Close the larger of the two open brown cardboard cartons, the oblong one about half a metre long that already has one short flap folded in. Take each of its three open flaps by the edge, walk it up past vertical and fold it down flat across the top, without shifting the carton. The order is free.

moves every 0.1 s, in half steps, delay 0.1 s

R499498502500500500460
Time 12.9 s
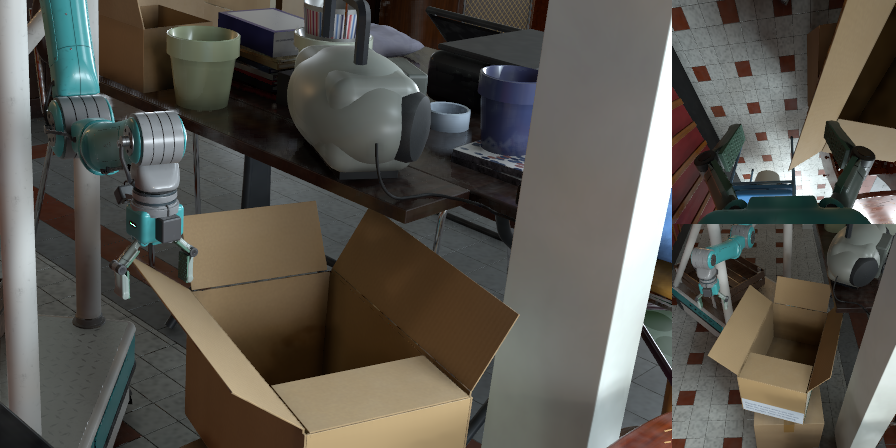C523 R444678605501600498576501565096

R503498536498490495460
R509498587499472486460
R512498620497462480500
R511498625495460479460
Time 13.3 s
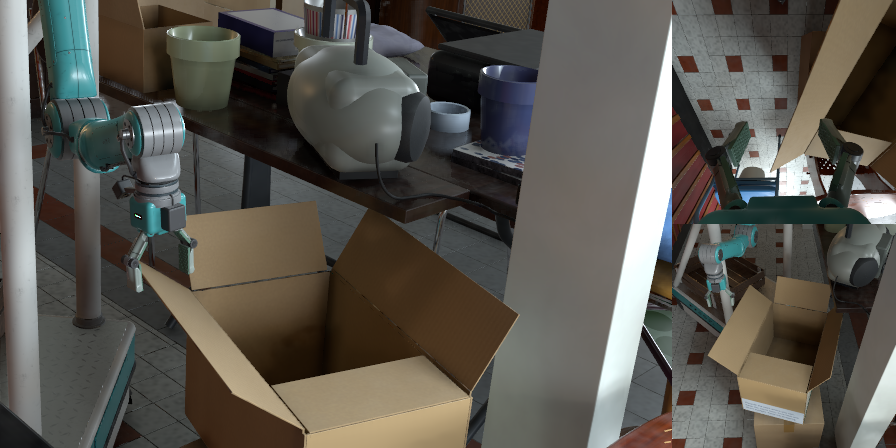C523 R445678614506600498569498572085

R512498623495460479470
R512498620494462478500
R512498616492462477500
R512500616491460479500
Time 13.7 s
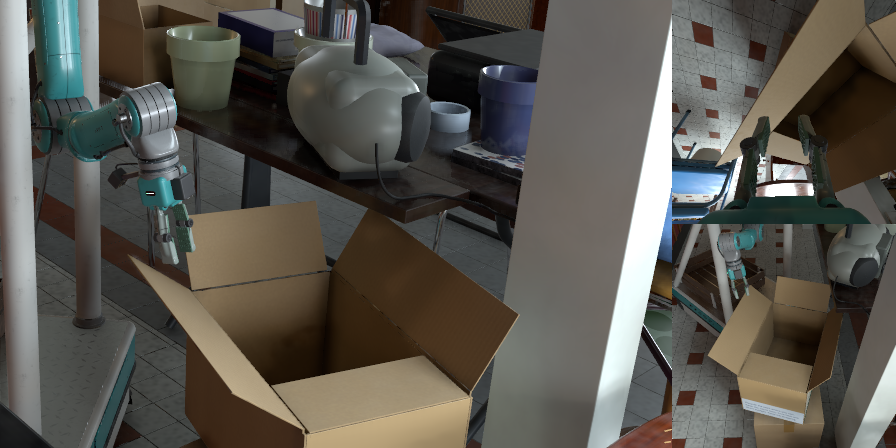C523 R448678644524597497541493591037

R511500613489462478500
R513498610487462477500
R512498607485462478500
R512500607485464478500
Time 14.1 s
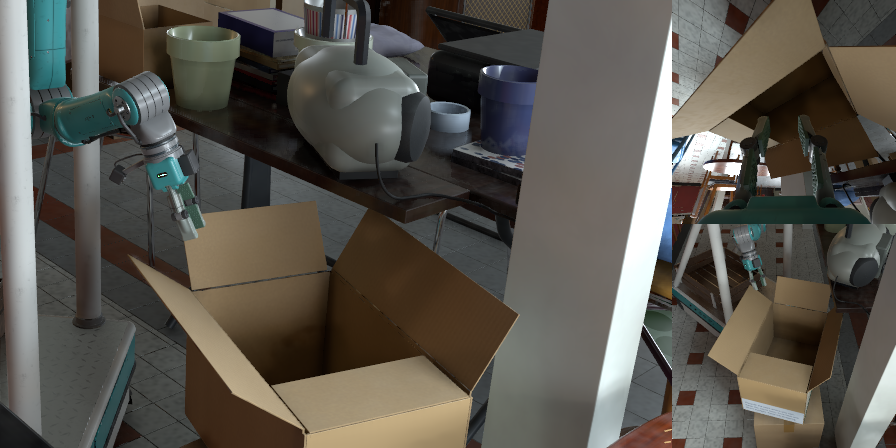C523 R450678666538592497515497599037

R511500604483464477500
R512500600480464478500
R511500597478466477500
R512500595478466477500
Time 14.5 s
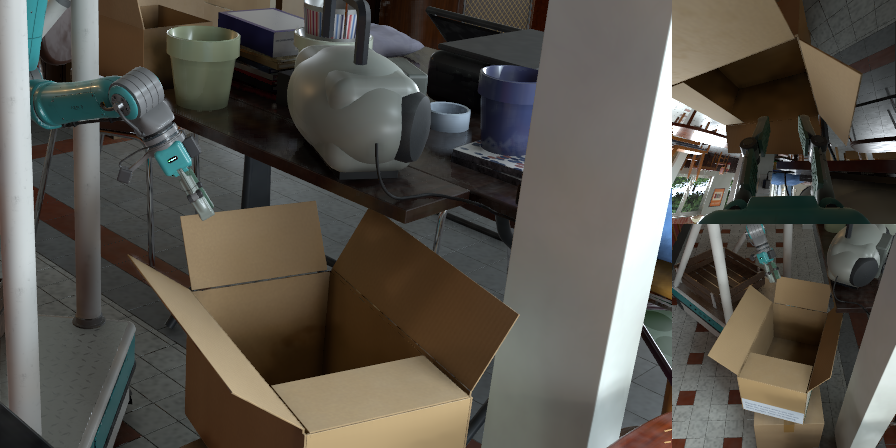C523 R453678691555584497485513598037

R513500594478468479500
R514500592476468478500
R516504588474470477500
R518508583471472477500
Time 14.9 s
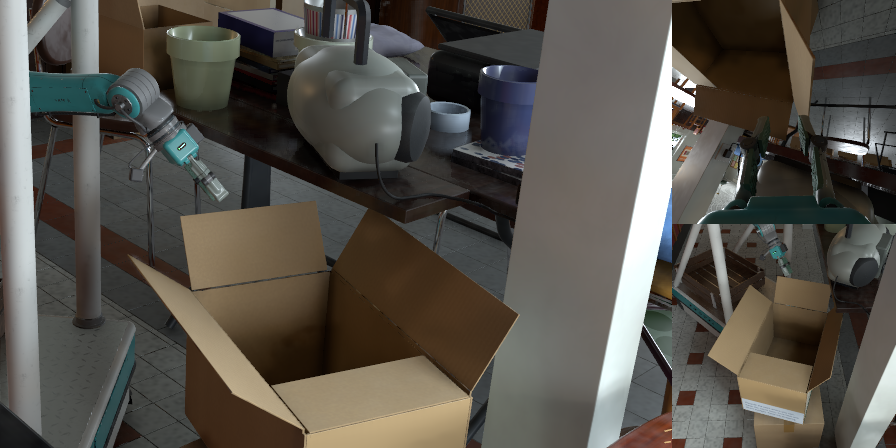C523 R456678712568574497466535588037

R515506561479478484500
R506502526491488491500
hold
hold
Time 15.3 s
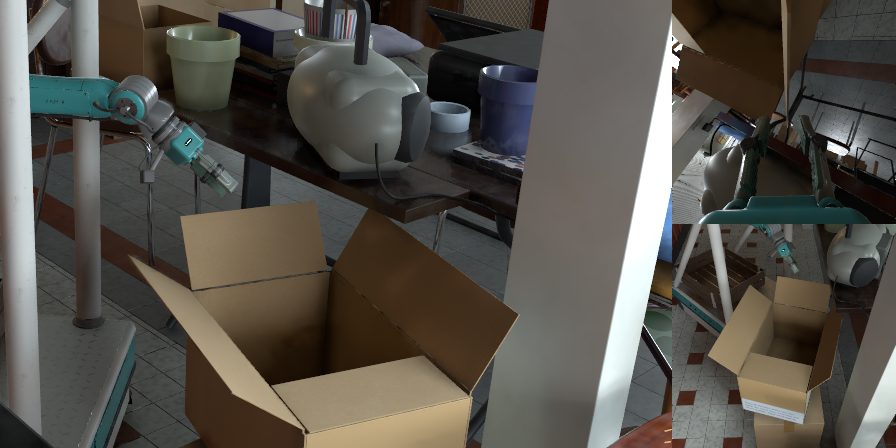C523 R459680722575566497460549578037

hold
hold
R497498501
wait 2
R502502501
R515526497498500499500
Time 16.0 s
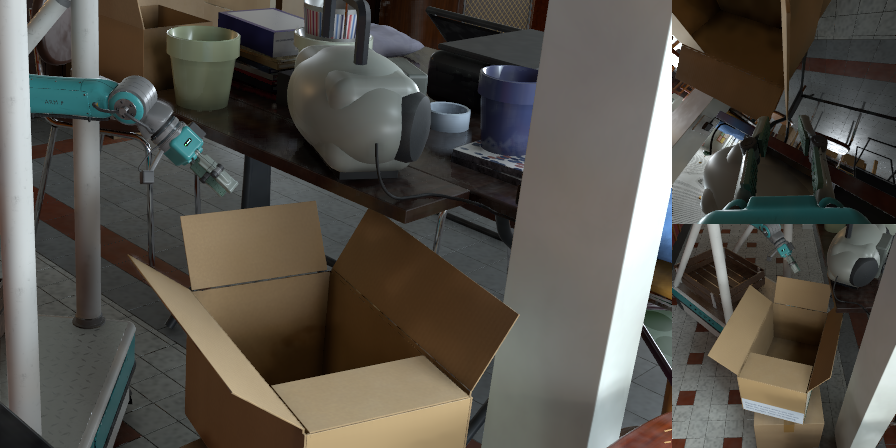C523 R459680722575566498460549578037

R529548493496500498463
R530546491
R521532491
R510516494
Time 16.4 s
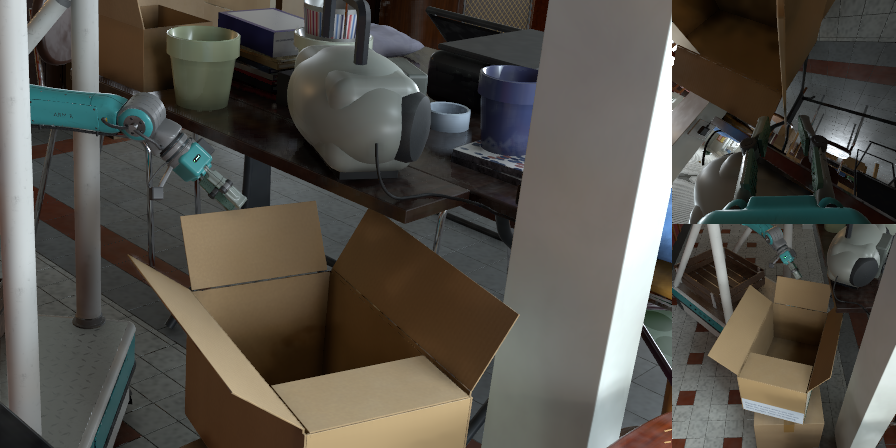C523 R464688721576565497460550577037

hold
hold
hold
hold
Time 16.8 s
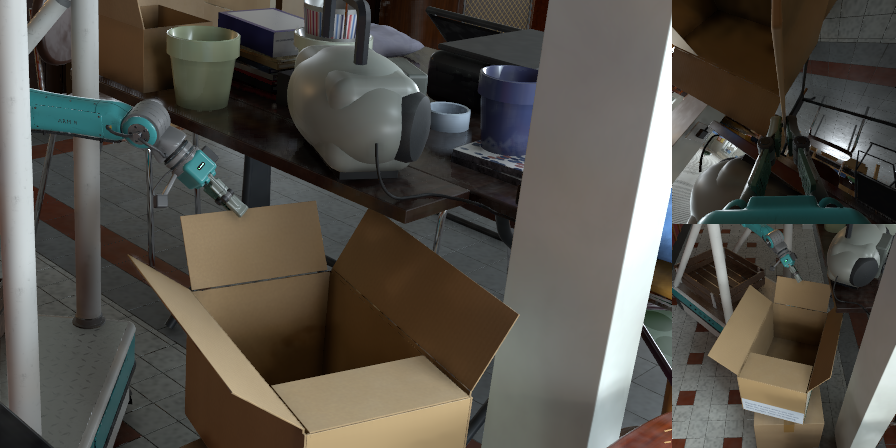C523 R465690720576565497460550577003

hold
R506492485512500507500
R514484471526500514500
R517484464530500516500
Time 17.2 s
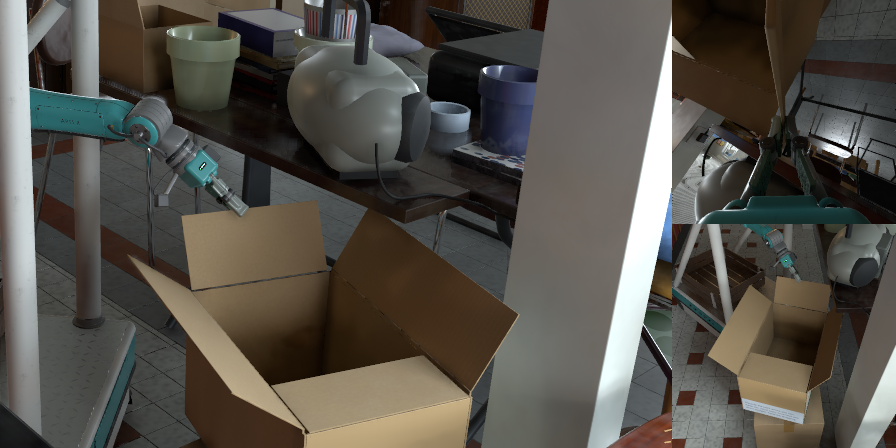C523 R466689718573568501459543580003

R520486463530500516500
R520490463531498515500
R520492463531498515500
R519496460529498514500
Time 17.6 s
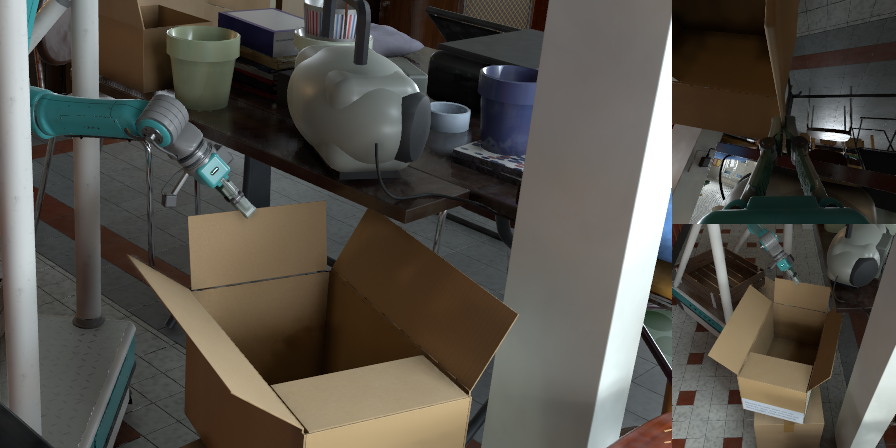C523 R470686711565574516456520587003

R519498460528498515500
R519500460530498516500
R519502460531498515500
R520506463529500514500
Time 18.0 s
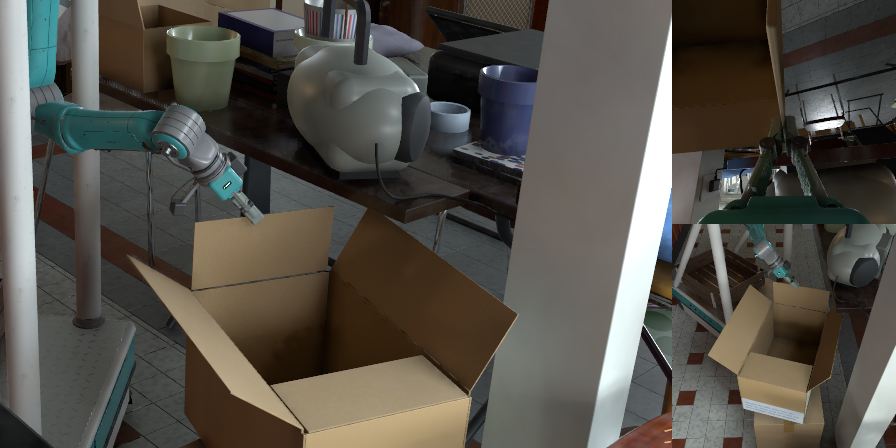C523 R475686702555575537455490589003

R520508463528500515531
R520512459527498513500
R522518455526498512500
R525528450
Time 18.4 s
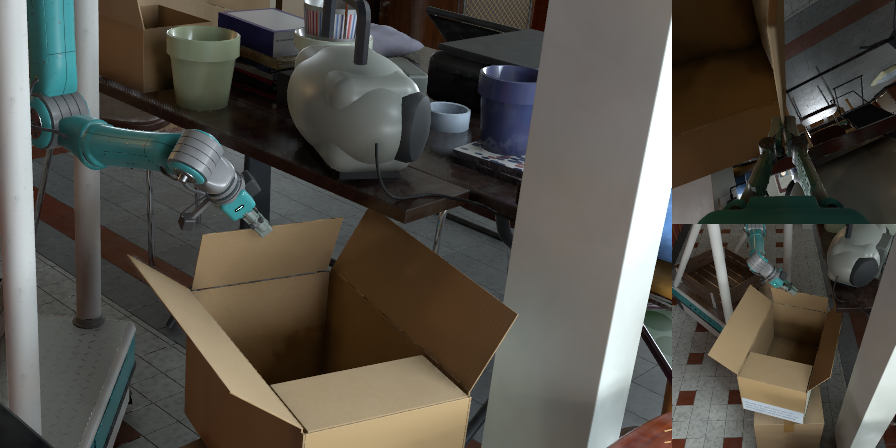C523 R479688693547571553457466584009

R526536444
R524544447486500492500
R521550454473500487500
R517558461467500484500
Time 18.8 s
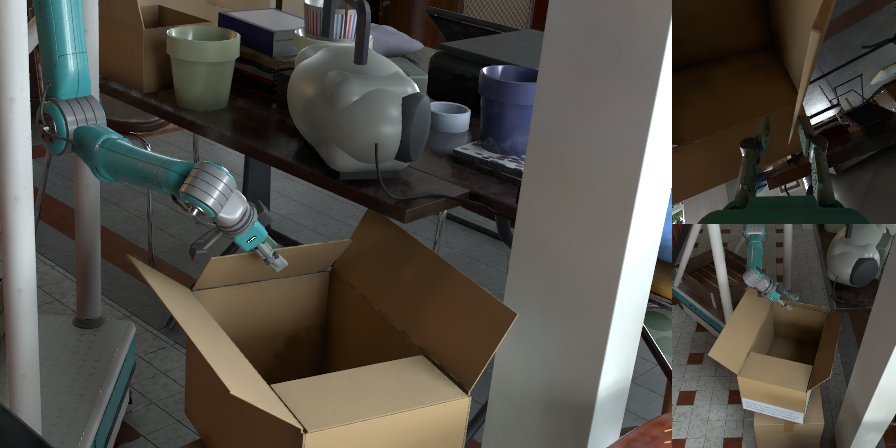C523 R485698682547571552456469584037

R515564469467502484500
R508558481471502486500
R502546492474502488500
R499536497478502490500
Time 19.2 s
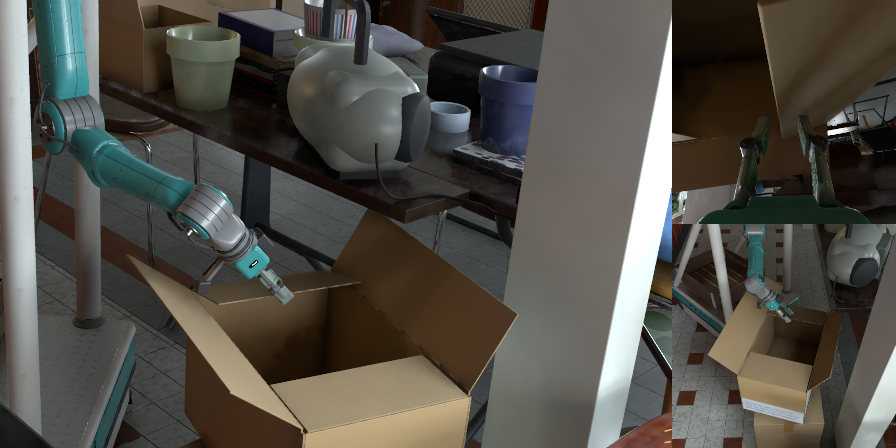C523 R489711676555575536454492588037

R497528501482500490500
R497516501489500494500
hold
hold
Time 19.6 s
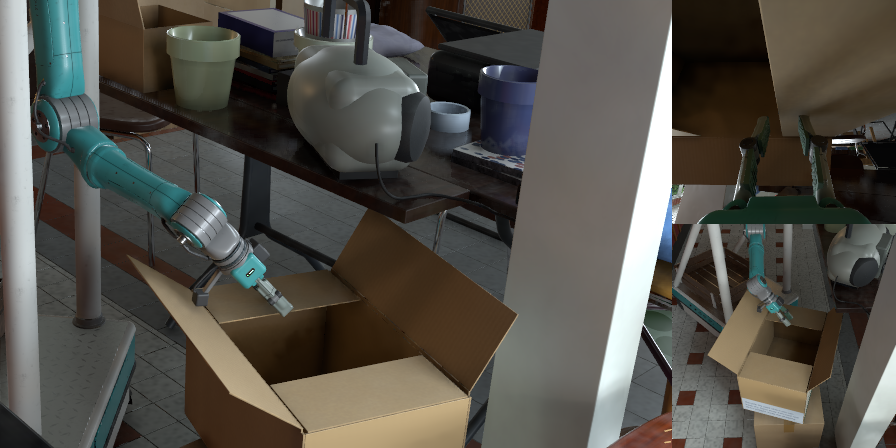C523 R488716675559575528454503589038

hold
R482462467473488495500
R463426430446474491500
R454424413439468491500
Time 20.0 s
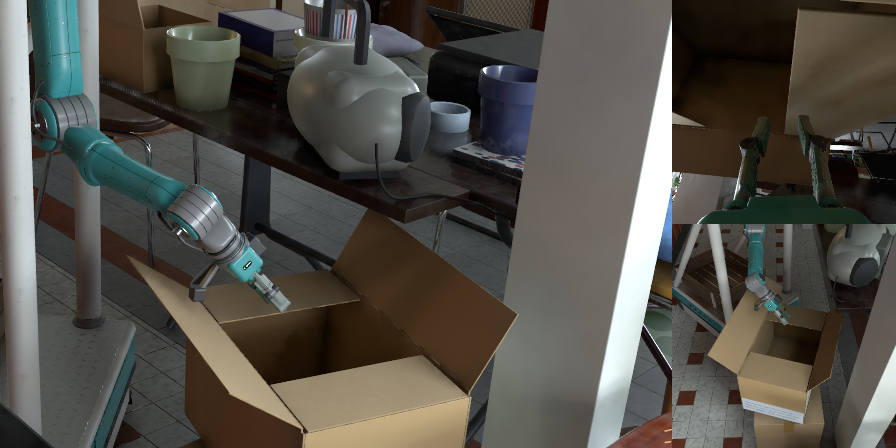C523 R486710670560577521448517584037

R452436405438466496500
R449446401438466500500
R449452401437468502500
R450458404437468507500
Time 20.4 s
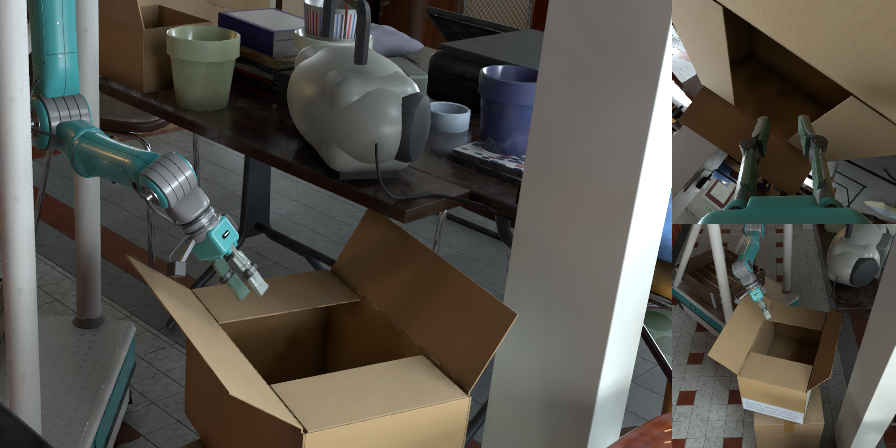C523 R475697649560580500431551552037

R450462404437466511500
R452464405438466514500
R452466408440468517500
R454470409440468522500
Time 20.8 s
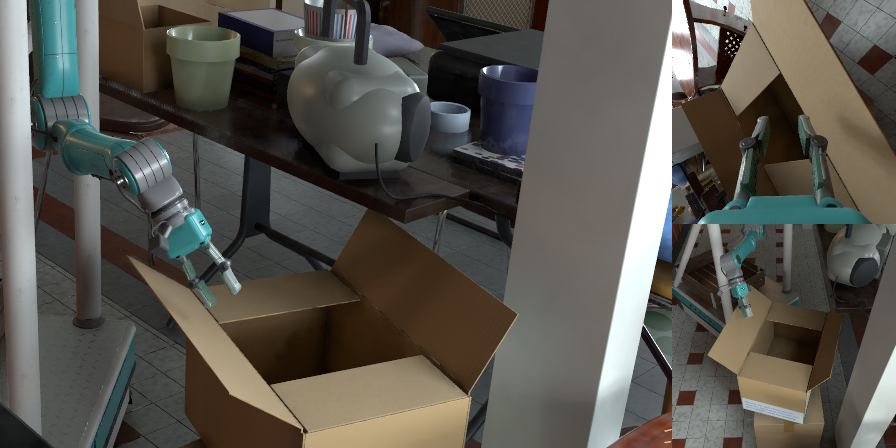C523 R466690631557580480421560511037

R456476410441468525500
R462482411442470527500
R469488419445474529500
R481494451466484520500
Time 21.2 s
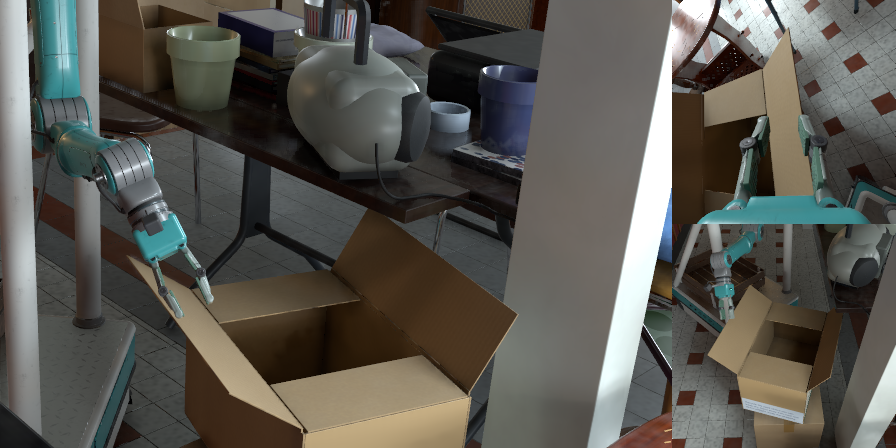C523 R456685608550574456414536463037

hold
hold
R498498499
R499502497
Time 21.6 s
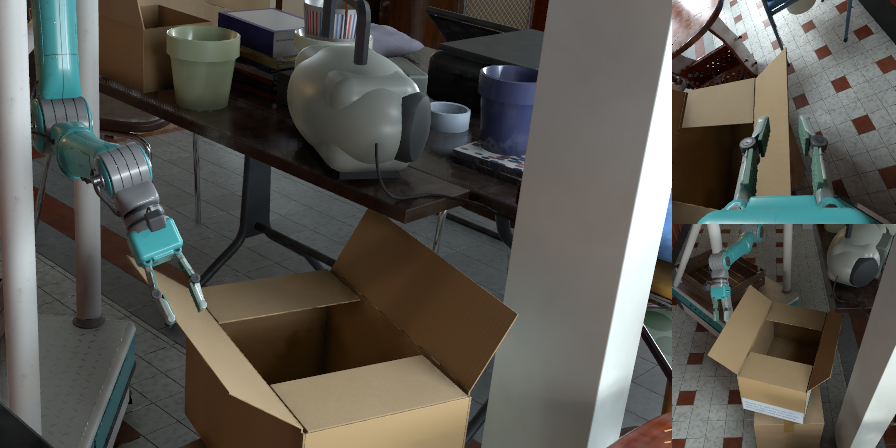C523 R455685604548573451414527456037

R511526492
R522550485500500500463
R521550486
R514536492
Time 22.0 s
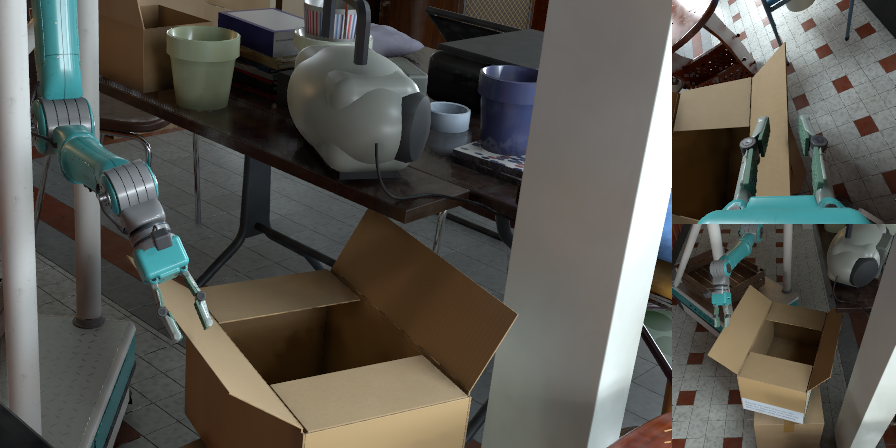C523 R458693602548573451414527456037

R506516497
hold
R499500502
hold
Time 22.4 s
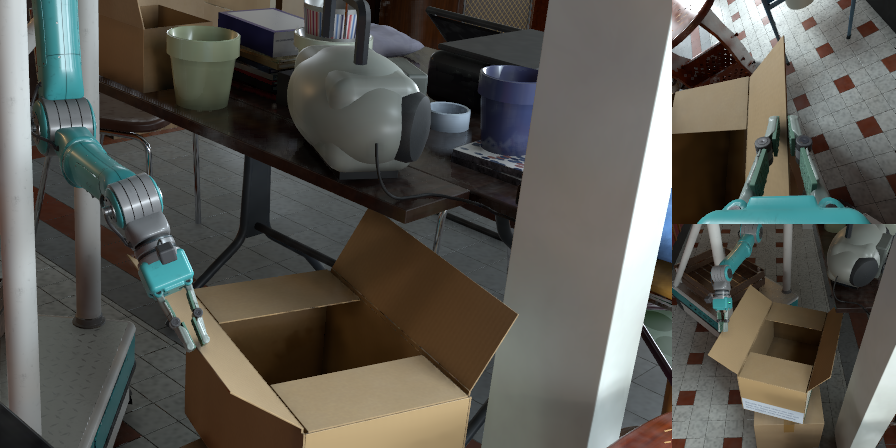C523 R460696601548573451414527456011

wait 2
R514484508498498504500
R530466516497498505500
R540460522496498507500
R547464526496498507500
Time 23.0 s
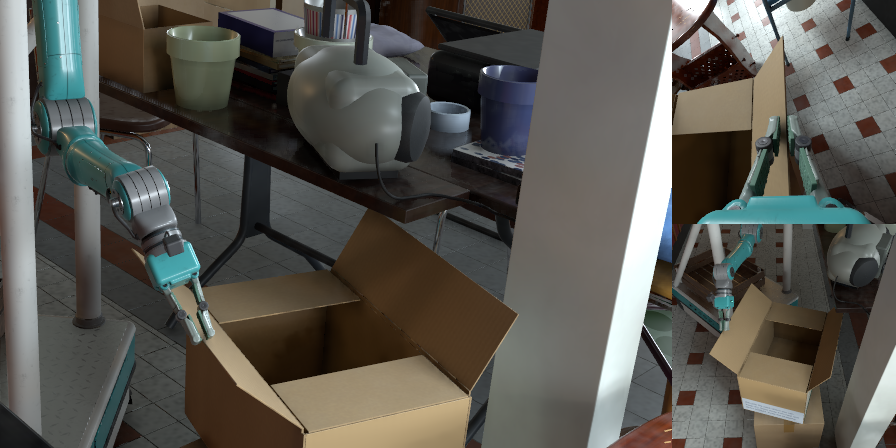C523 R462693602547573450414526457009

R553468529497498505500
R554476530496498507500
R554484530496498511500
R554490530497496514500
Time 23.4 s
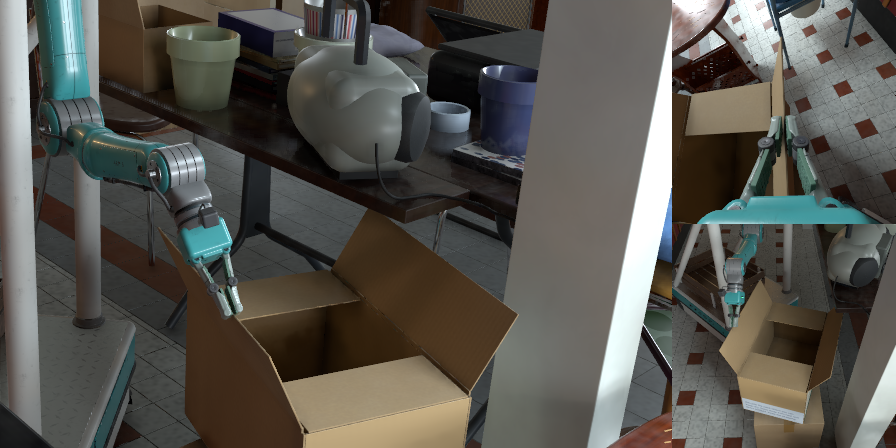C523 R473684608543573447412519456004

R549496527493496521500
R542502523488498530500
R540506522486500533500
R539508521486500533500
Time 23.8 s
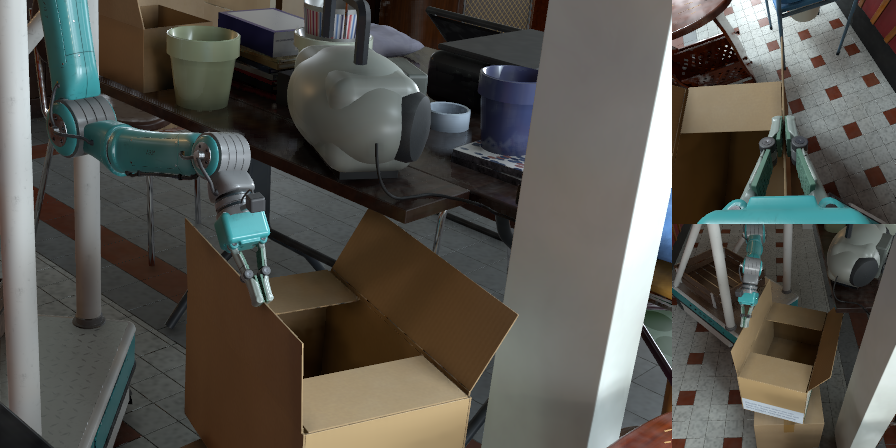C523 R484682614532575442411502454003

R537512520485500531500
R537516520485500531531
R540520522487500532500
R542524523489502528500
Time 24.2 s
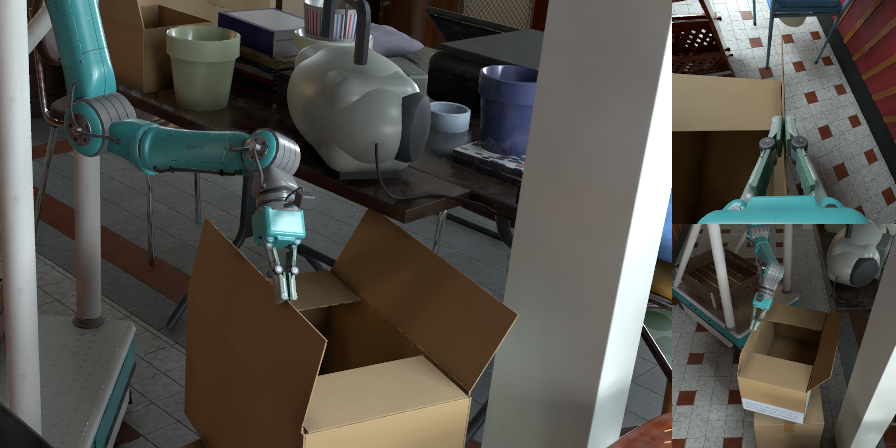C523 R493683618514573433414476456003

R549536527493502517500
R559538530498500504500
R556546531507500488500
R549552527512500474500
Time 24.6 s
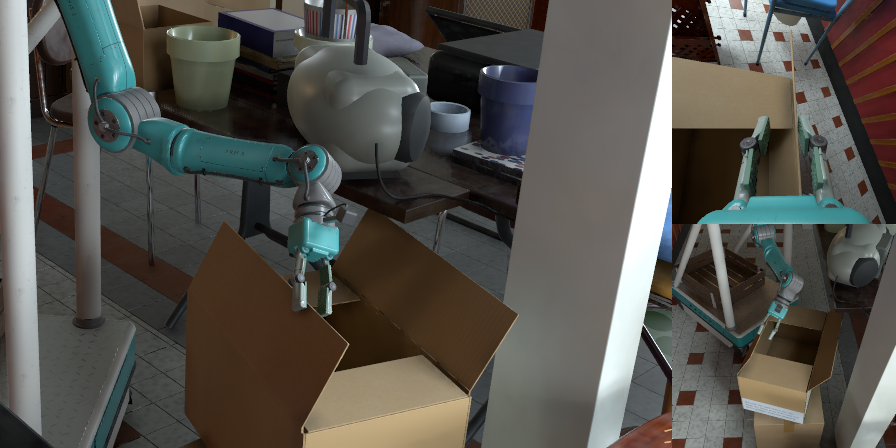C523 R505691624504570428418462458037

R539562521516498467500
R530568516517498468500
R518562512515498472500
R510548508513500473500
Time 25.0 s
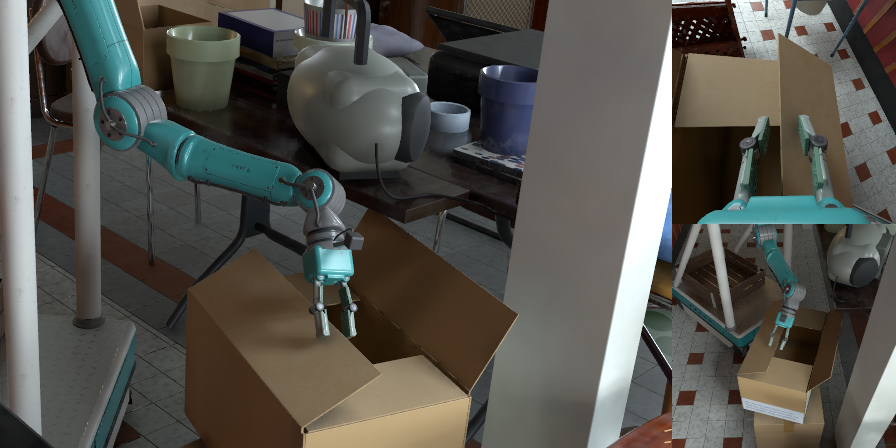C523 R514705629519574436412484455037

R501538503510500478500
R497528501509498484500
R497516501506498489500
hold
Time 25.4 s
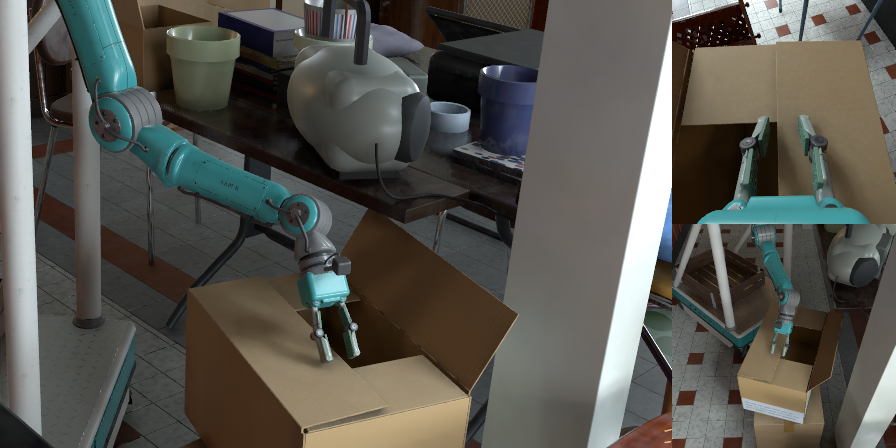C523 R516714630531575442411501455037

hold
hold
hold
R526454507506500494500
R555408516510498490500
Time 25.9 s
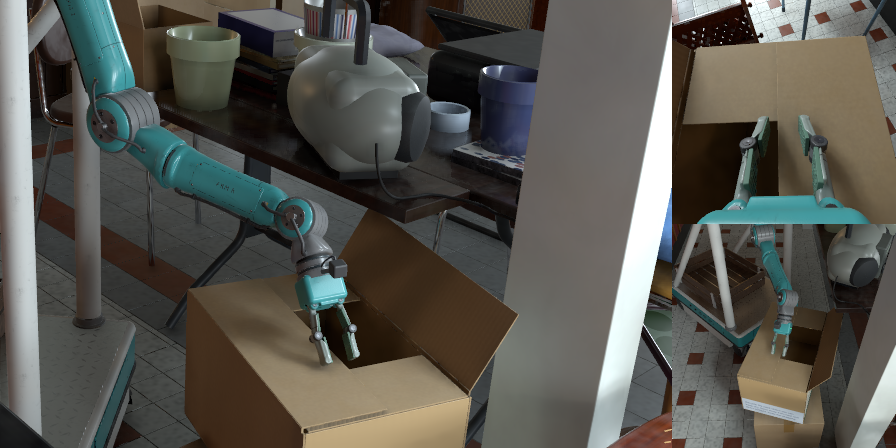C523 R515715630532575442411503454037

R571396521510498490500
R576406523512498491500
R580414525513498489500
R581420526513498489500
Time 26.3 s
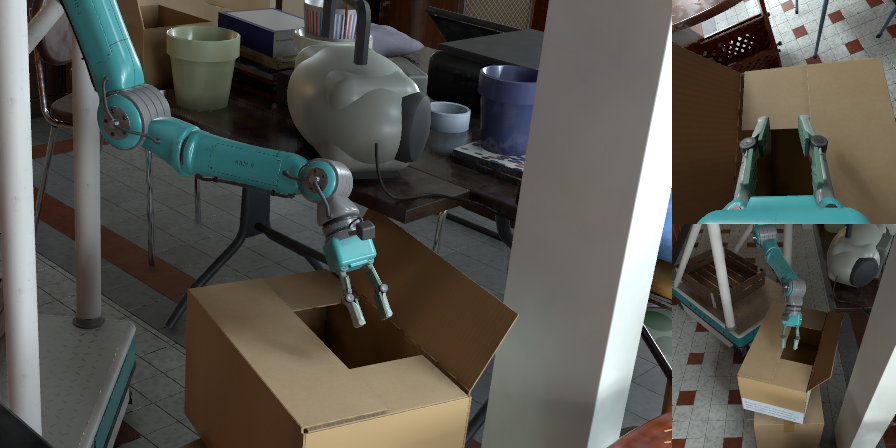C523 R530695634538577449412513454037

R581428526512498491500
R583434527510498490500
R582442525513498489500
R584456526513498489500
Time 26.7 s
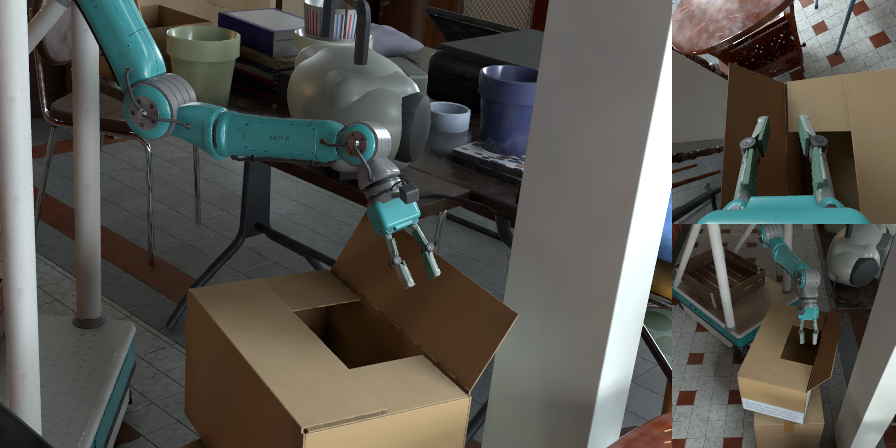C523 R548679640545578456414524455037

R578486520512498491500
R566512513512498491500
R537514507
R510504503
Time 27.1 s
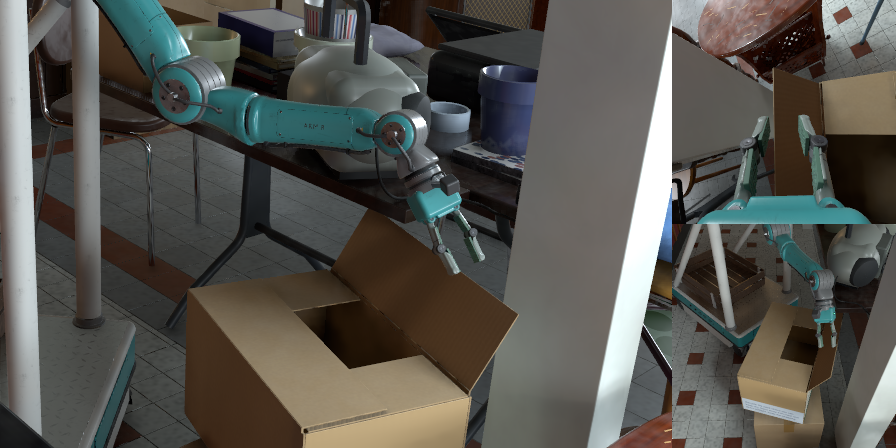C523 R566676645551578464417535457037

R499498502501500498500
hold
R500502500
R512526495
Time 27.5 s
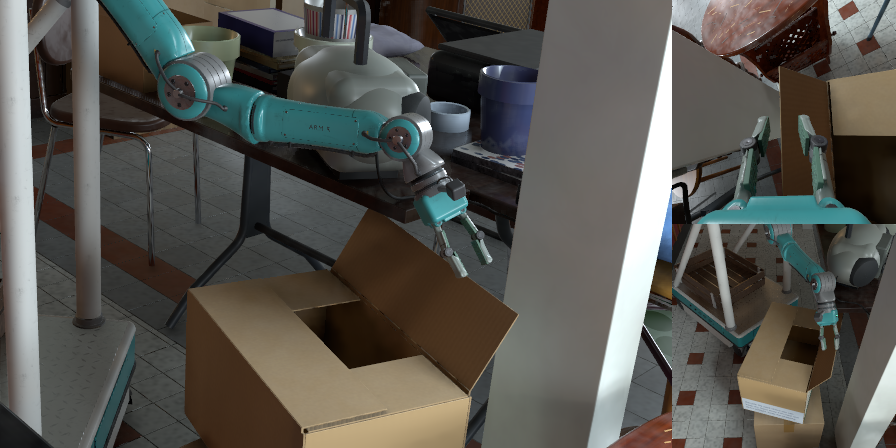C523 R567677645552578465417536457037

R525548491500500500463
R524546493
R516532495
R507516499
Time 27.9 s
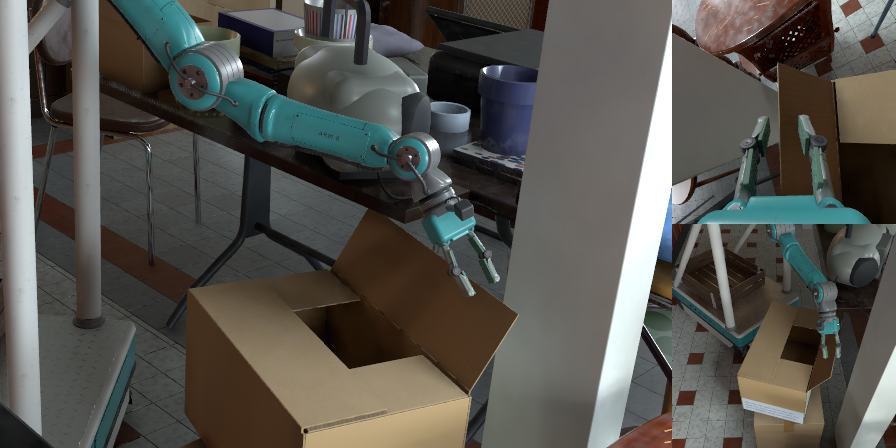C523 R572686644552578465417536457037

hold
hold
hold
hold
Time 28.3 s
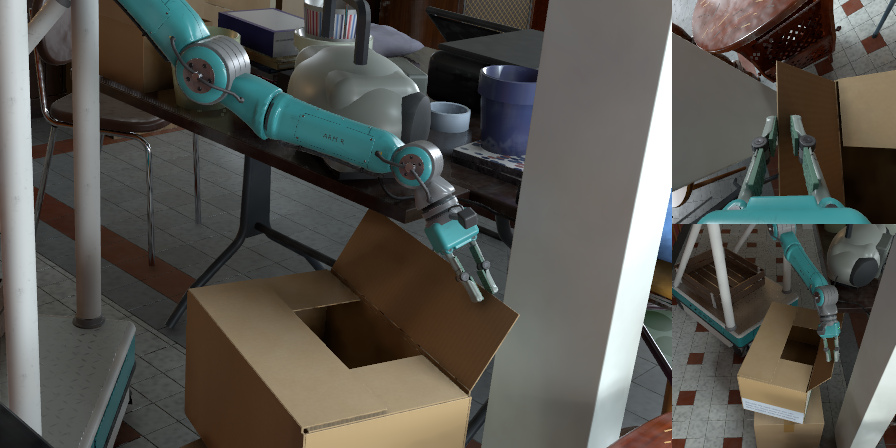C523 R573688643552578465417535457017

hold
R480488491495500509500
R460478481490502522500
R448478474487502527500
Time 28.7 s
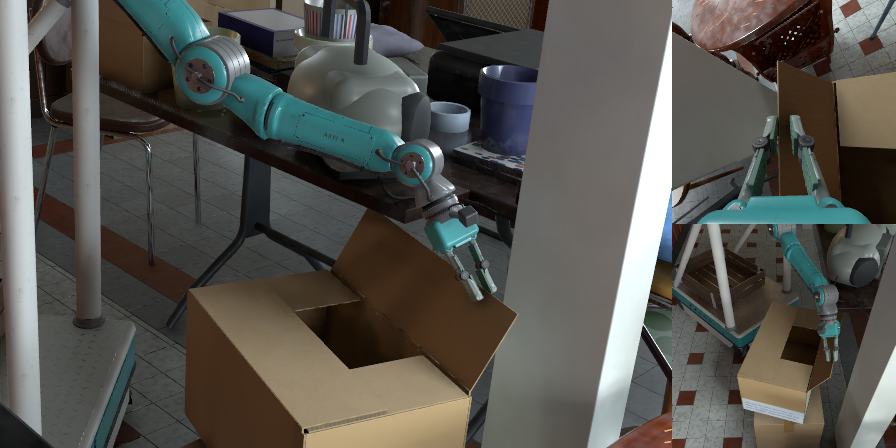C523 R572687643549579464416532455014

R443486471486502526500
R439494469488502521500
R441502470
R448508474505502491500
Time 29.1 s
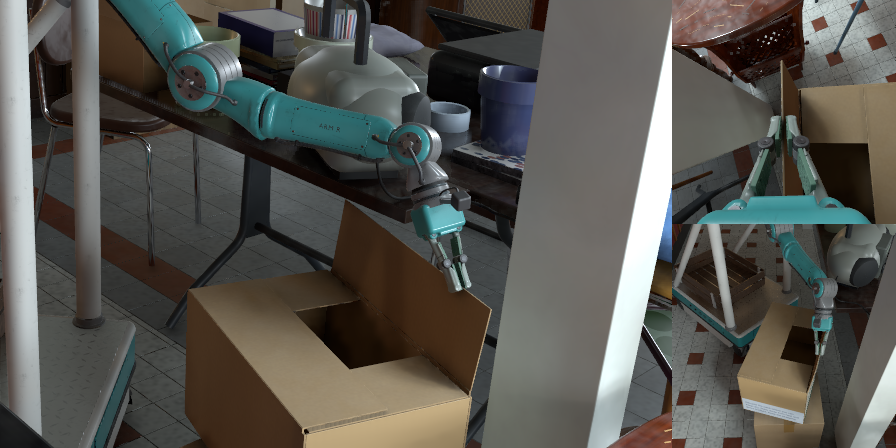C523 R560682637534583456412511453005

R453512477513502475531
R455516478516502470500
R453520477516500470500
R445530472512500474500
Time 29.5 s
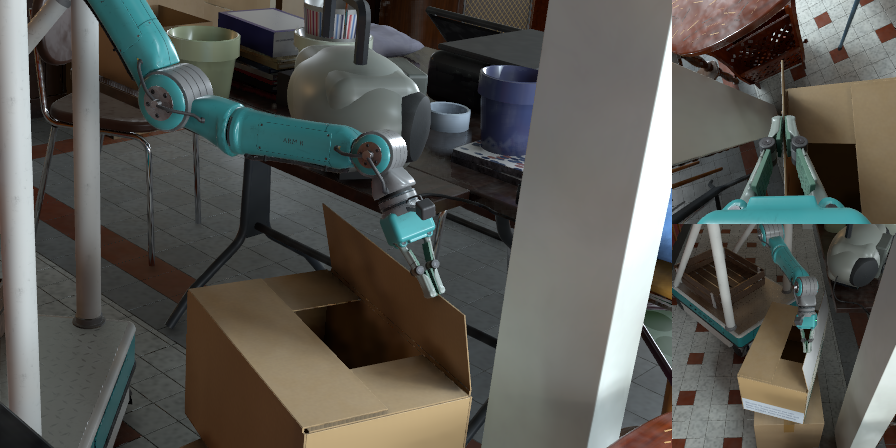C523 R551683632543581461414524455003

R434540466506500485500
R436546467497500505500
R443554471488500523500
R453564477483500532500
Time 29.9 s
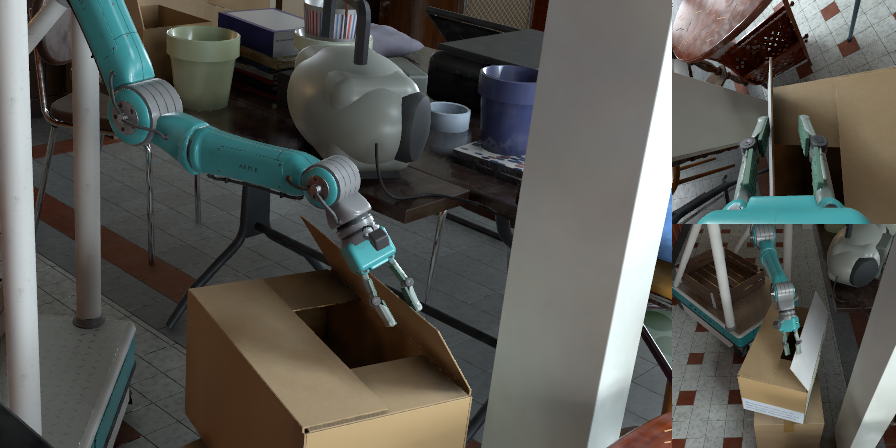C523 R537692625552578466417536457037

R460570481484500533500
R474564488485502531500
R485552494486502526500
R494538499488500521500
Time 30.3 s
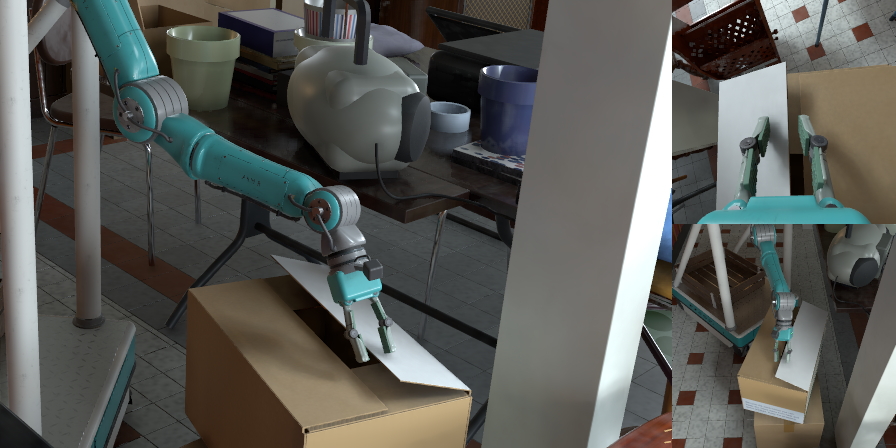C523 R529708620533584456412511454037

R497530501490500518500
R501514503
R498502504498500504500
hold
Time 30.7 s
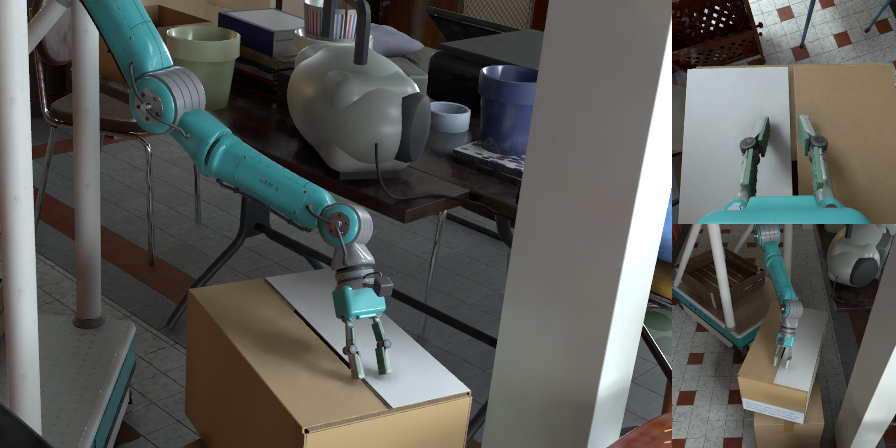C523 R529715620523583450411497454037

hold
R498500499
R494480503500500500540
R484438509500500500540
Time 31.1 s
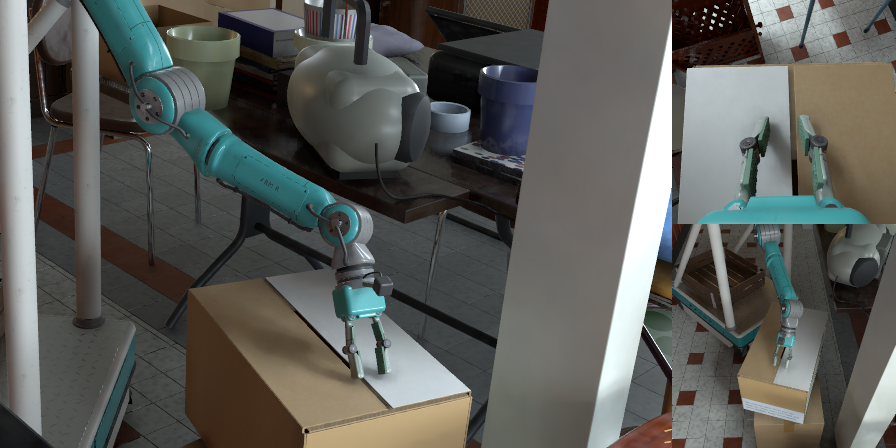C523 R528715620523584450411496454037

R474404518500500500540
R462402527500500500540
R451416535500500500540
R445430538500500500540
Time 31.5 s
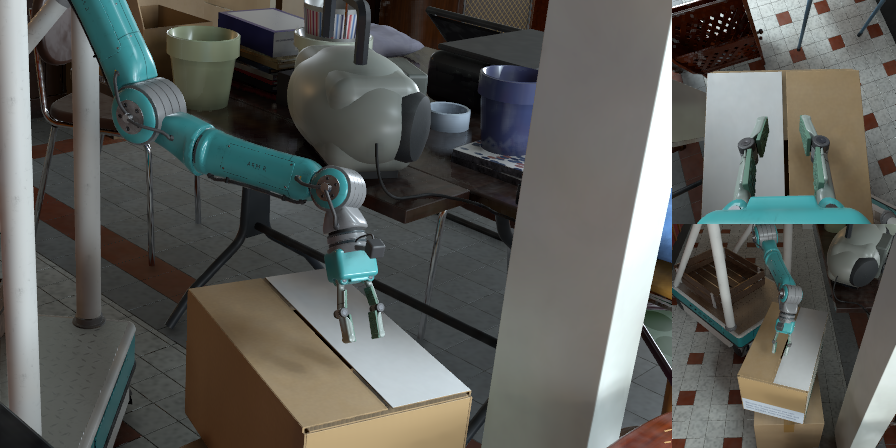C523 R523698624523584450411497454047

R447440539500502500533
R448450537
R455462532
R476480519
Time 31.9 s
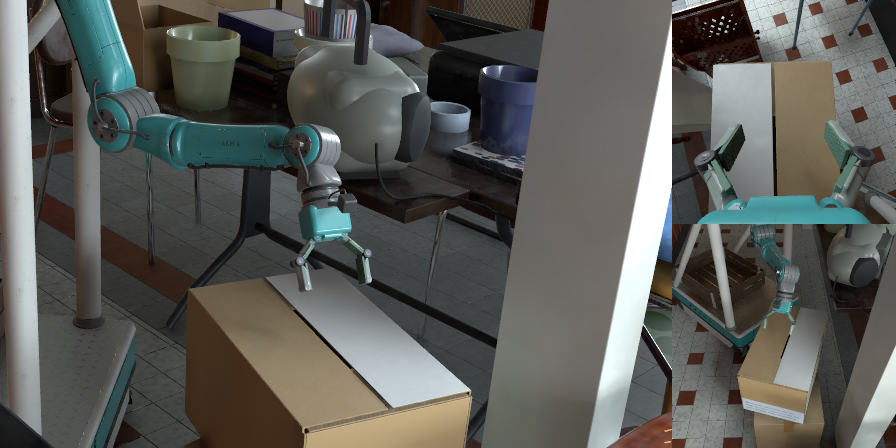C523 R511685632523584450411497454096

hold
hold
hold
hold
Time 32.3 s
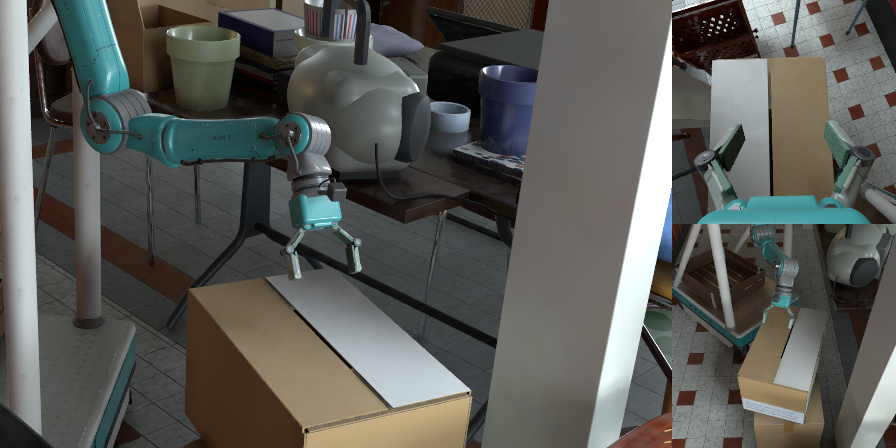C523 R508683635523584450411497454096

hold
hold
hold
hold
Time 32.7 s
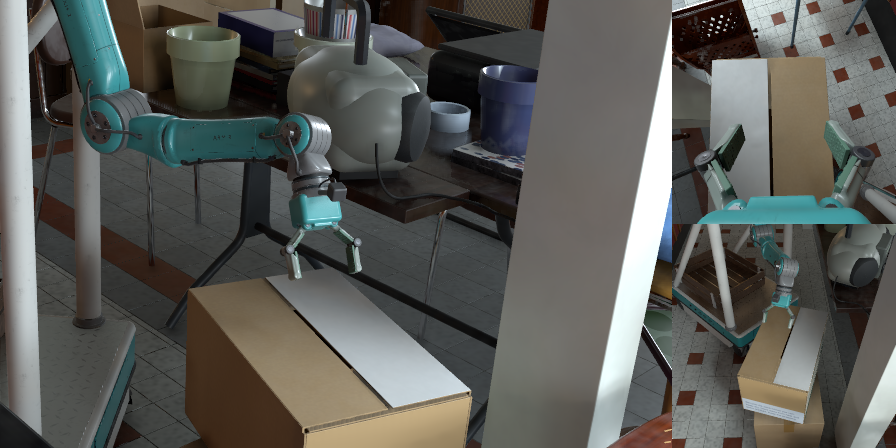C523 R508683635522584450411497454096

hold
hold
hold
hold
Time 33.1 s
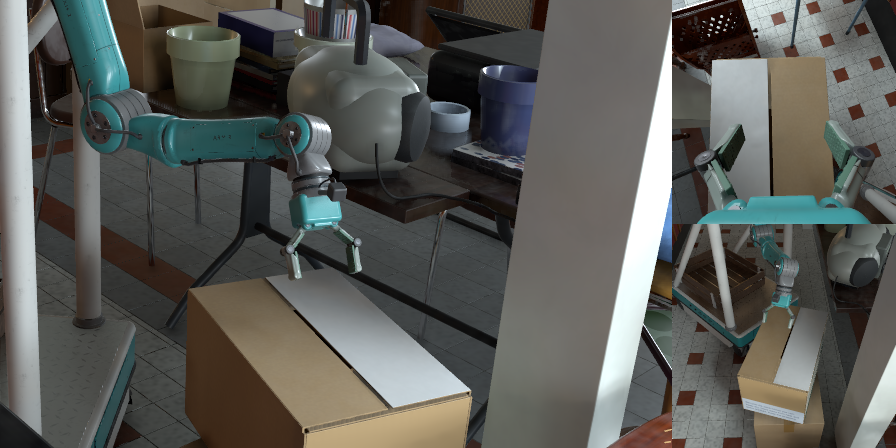C523 R508683635522584450411497454096

done
